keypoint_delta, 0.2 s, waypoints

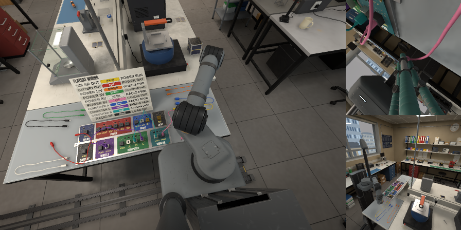R 62 775 271, -38 47 -80, 21 88 42, 16. Base. Camera 1706, 0 89 46, 100 0 0

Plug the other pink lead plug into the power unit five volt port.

R483443512499509506497499502 B500500500
